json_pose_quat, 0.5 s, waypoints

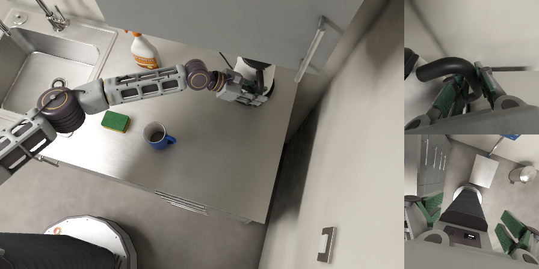R 352 24 1393, 0 0 -100, 0 -100 0, 112. L 685 858 1080, 84 18 -51, 25 -96 7, 25. Camera 689 384 2035, -14 29 -95, 95 30 -5
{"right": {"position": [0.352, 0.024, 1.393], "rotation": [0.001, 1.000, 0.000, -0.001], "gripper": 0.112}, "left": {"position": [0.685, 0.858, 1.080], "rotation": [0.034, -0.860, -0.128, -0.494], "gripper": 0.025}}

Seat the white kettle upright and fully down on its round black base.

{"right": {"position": [0.352, 0.023, 1.393]}, "left": {"position": [0.684, 0.858, 1.083], "rotation": [0.060, -0.864, -0.108, -0.489], "gripper": 0.000}}
